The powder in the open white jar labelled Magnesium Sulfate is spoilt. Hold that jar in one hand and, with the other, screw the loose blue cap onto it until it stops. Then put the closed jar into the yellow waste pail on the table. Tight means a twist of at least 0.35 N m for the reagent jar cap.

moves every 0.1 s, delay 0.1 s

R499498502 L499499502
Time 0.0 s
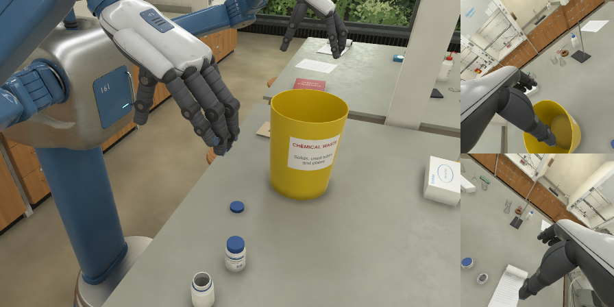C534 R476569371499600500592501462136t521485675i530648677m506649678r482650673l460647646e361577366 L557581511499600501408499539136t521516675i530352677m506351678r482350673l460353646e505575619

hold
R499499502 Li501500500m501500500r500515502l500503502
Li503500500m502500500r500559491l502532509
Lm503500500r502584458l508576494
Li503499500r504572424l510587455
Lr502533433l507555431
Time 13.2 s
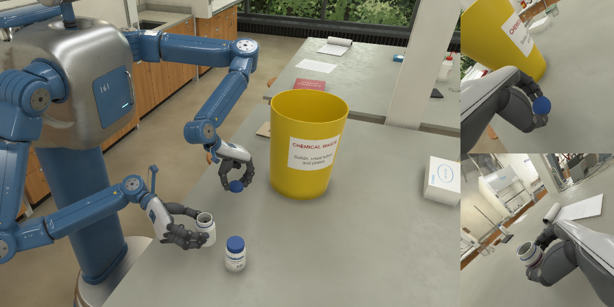C534 R474707451594534505505500400058t522528676i533607678m509607677r485560580l469560572e315705432 L500700496500600500410501457046t521471677i534403678m508405677r485439579l469441572e509608584

R507504548500489500500e510506508 L487478496500498500500e499476487
R509505548500489500500e512506509 L482482495e498478483
R510506548500489500500e514506509 L478487494501499501500e496477478
R511507546501489500500e515507508 L477492493501499501500e495476475
R510507541501490500500e515506507 L479497493e494479475
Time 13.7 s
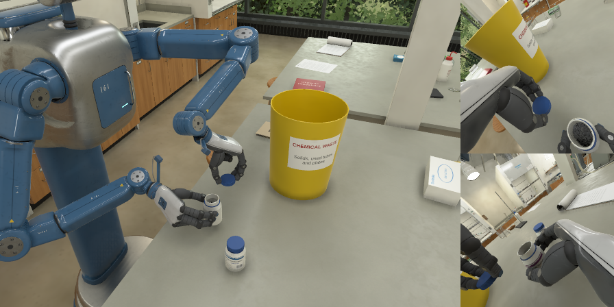C534 R478710474592534520522500402058t522528676i533607678m509607677r485560580l469560572e319708437 L492692493501600500411501455046t521471677i534403678m508405677r485439579l469441572e508597577

R509506535500492500500e514505505 L481500495501499500500e495489480
R507505526500494500500 L485501496e497499486
R506504519500495500500 L490502498e499503493
R503502510 L495501500500500501500
hold
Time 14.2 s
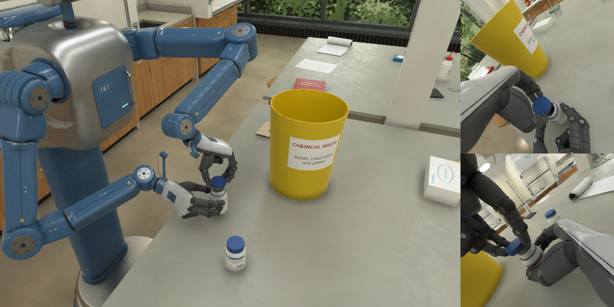C534 R483713490589534530533500405058t522528676i533607678m509607677r485560580l469560572e326711441 L484693491501600501411501454046t521471677i534403678m508405677r485439579l469441572e506592568

L499499501
hold
hold
Rt504537490r500502499 Lm500517494
hold
hold
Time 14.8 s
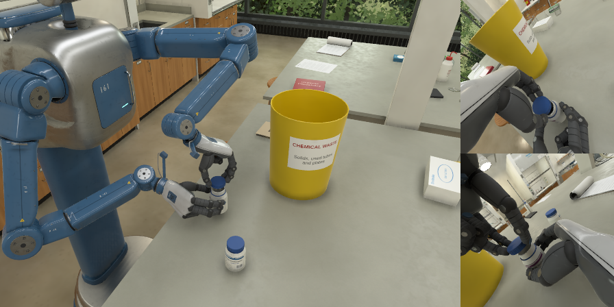C534 R482713490589534531533500406058t522528676i533607678m509607677r486561579l469560572e325711440 L484693491500600501411501454046t521471677i534403678m509405677r485439579l469441572e506592568

L499500499
L499503497
L499505496
L499505498
L499505501
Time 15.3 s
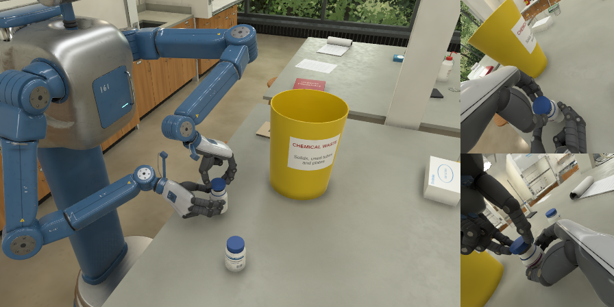C534 R482713490589534531533500406058t522528676i533607678m509607677r486561579l469560572e325711440 L484694489500600501411501454046t521471676i535403678m509405678r485439579l469441572e506593566

L499504502
L499504502
L499503501
L499504501
L499504500
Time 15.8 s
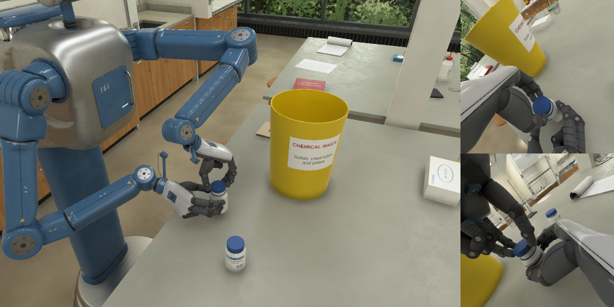C534 R482713490589534531533500406058t522528676i533607678m509607677r486561579l469560572e325711440 L484697489500600501411501454046t521471676i535403678m509405678r485439579l469441572e506595566

L499504501i496521494
L500503501
L499502501
L499501501
hold
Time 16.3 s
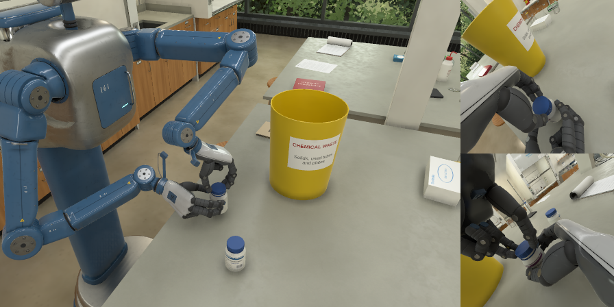C534 R482713490589534531533500406058t522528676i533607678m508607677r486561579l469560572e325711440 L484699489500600501411501454046t521471676i534403678m509405678r485439579l469441572e506597566

hold
L499500501500507500500
L500500501500520500500
L500500501500530500500
L500500502500533500500
L499500502499533500500
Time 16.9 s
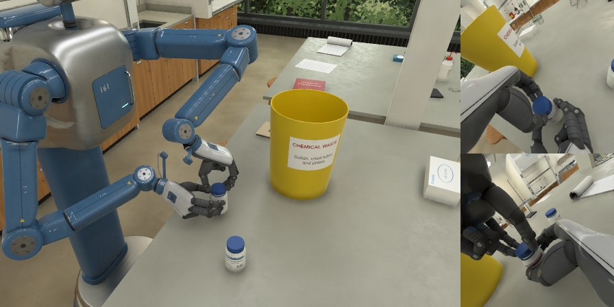C534 R482713489589534531533500406058t522528676i533607678m508607677r486561579l469560572e325711440 L485699489500600502403501478046t521471676i534403678m509405678r485439579l469441572e507593570

L499500501499534501500
L499500501499534501500
L499500500499534500500
L499500501499533500500
L499499501498533501500
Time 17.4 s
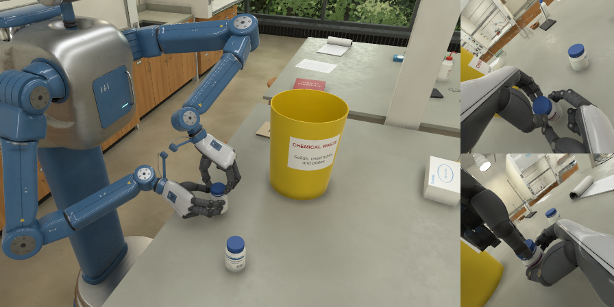C534 R482713490589534531533500406058t522528676i533606678m508607677r486561579l469560572e325711440 L485699488501600502410500544046t521471676i534403678m509405677r485439579l469441572e509586590

L499499501498534501500
L498500501499534501500
L498500500499533501500
L498500500498533501500
L498500500498534502500
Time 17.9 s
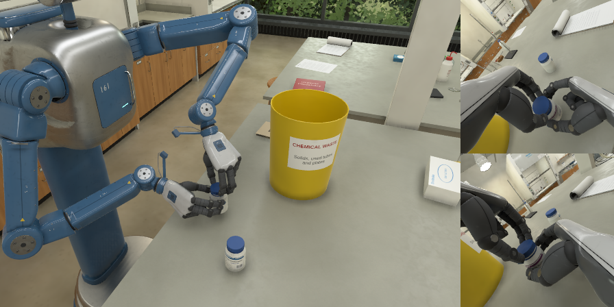C534 R482713490589534531533500406058t522528676i533606678m508607677r486561579l469560572e325711441 L485700488501600502453499588046t521471676i534403678m509405677r485439579l469441572e508580604

L498499500499534502500
L498499500499533501500
L497500499499532501500
L498499500499523501500
L500498500500510501500
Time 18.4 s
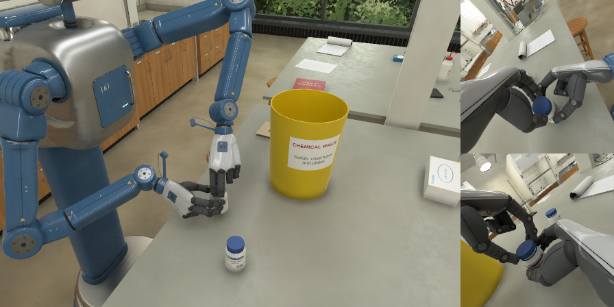C534 R483713490589534531533500405058t521528676i533606677m508607677r486561579l469560572e325711441 L484700488501600501512499599046t521471676i533403678m509405677r485439579l469441572e501556590

hold
hold
R500499502
hold
hold
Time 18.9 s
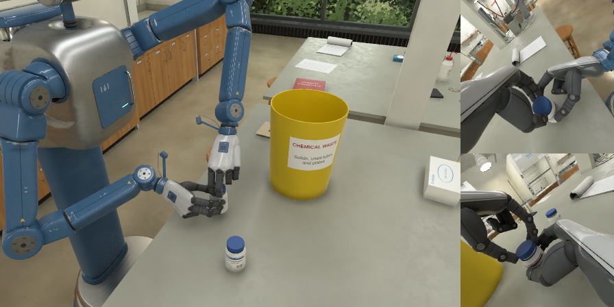C534 R483713490589534531533499406058t521528676i533606677m509607677r486561579l469560572e325711441 L485700488500600501516499599046t521471676i533403678m509405678r485439579l469441572e499553587

hold
hold
hold
Le503506504
Le504508506
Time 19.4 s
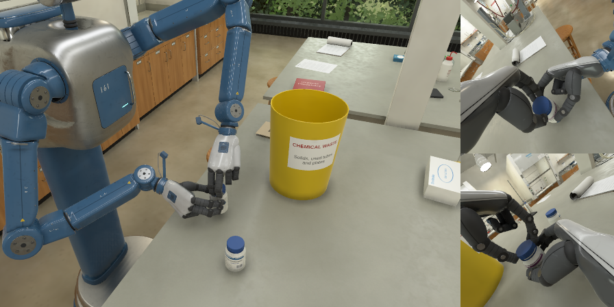C534 R482713490589534531533500406058t521528676i533606677m509607677r486561579l469560572e325711441 L485700488500600501516499599046t521471676i533403678m509405678r485439579l469441572e500554587

Le503507504
Le502505502
Le502505502
L498500500e503506503
Le504509506
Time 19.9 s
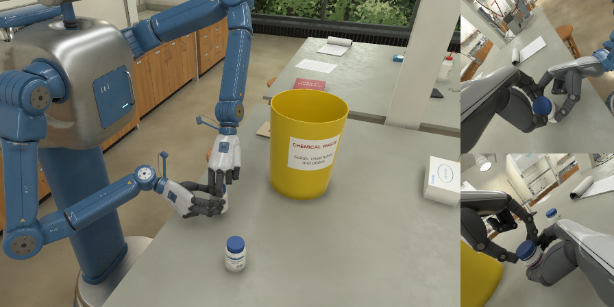C534 R483713490589534531533500406058t521528676i533606677m509607677r486561579l469560572e326711441 L485700488500600501516499599046t521471676i533403678m509405678r485439579l469441572e502558592

hold
Le506516512
Le509524519
Le508526519
Le507526519
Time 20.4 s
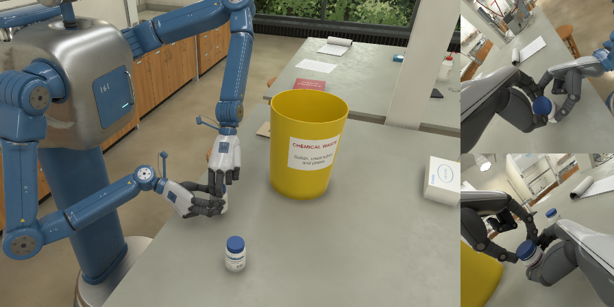C534 R483713490589534531533500406058t522528676i533606677m509607677r486561579l469560572e325711441 L485700488500600502516498599046t521471676i534403678m509405678r485439579l469441572e505567600

Le507530520
Le506529519
Le505530518
Le504530517
Le503530516
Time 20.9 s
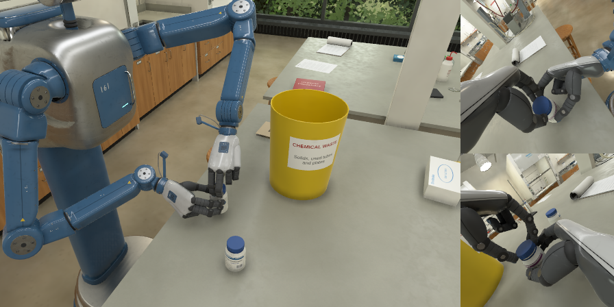C534 R483713490589534531533500406058t522528676i533606677m509607677r486561579l469560572e325711441 L484700488500600502516498599046t521471676i534403678m509405678r485439579l469441572e508582610

Le502530515
Le501531513
R499498500 Le501529514
Re502498499 Le500530512
Rt505538489i499482497e503500498 L499500500e499530511
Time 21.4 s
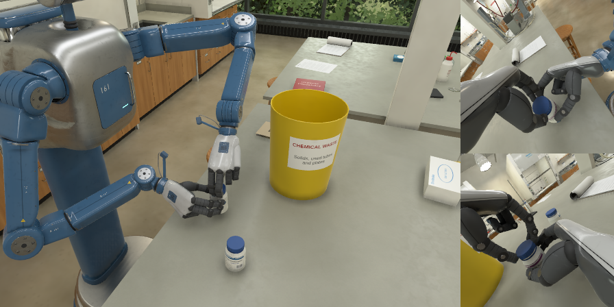C534 R483713490589534531533500406058t521528676i533606677m509607677r486561579l469560572e325710440 L484699488500600501516499599046t521471676i534403678m509405678r485439579l469441572e508596617

Re504503497 Le498532510
Le498528510
Re501500501 Le497529508
Le496531507
Le496528506
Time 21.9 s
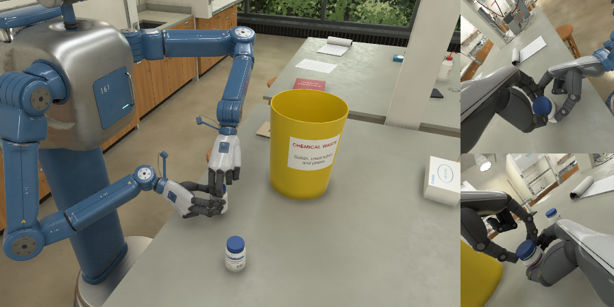C534 R483713490589534531533500406058t522528676i533606678m509607677r486561579l469560572e326712440 L485700488500600501516499599046t521471676i533403678m509405678r485439579l469441572e507609621

L498502501500500499500e495531505
Le495529505
L498500500500502500500e495525503
L498501500500512500500e498515497
L498501500500522500500
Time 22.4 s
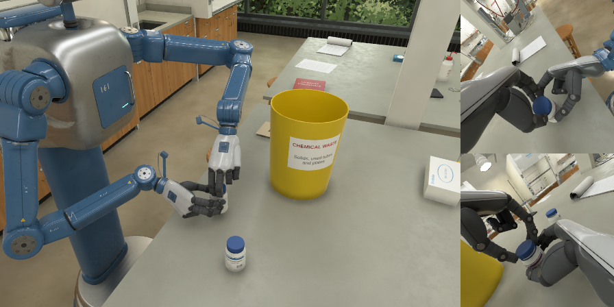C534 R483713490589534531533499406058t522528676i533606678m509607677r486561579l469560572e325711441 L484699488500600501519499598046t521471676i533403678m509405678r485439579l469441572e504624624

L498501499500528500500
L498501499500531500500
L498501499500533500500e501520475
L497501500501535501500e499529468
L497502501502540501500
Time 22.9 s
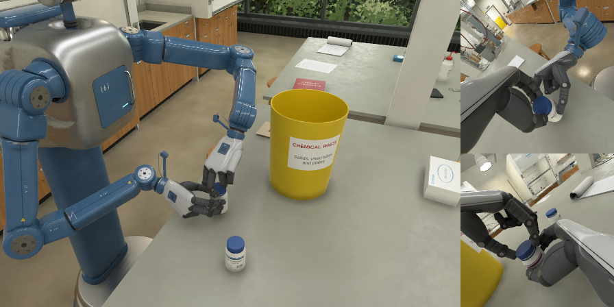C534 R483713490589534531533500406058t522528676i533606678m509607677r486561579l469560572e326711441 L484700488501600500567500574046t521471676i534403678m509405678r485439579l469441572e505631614

L497501500502544500500
L496502500502549500500
Rt506538490 L496502500502553500500e503495437
L497501500502555500500e501490435
L498501501503555499500
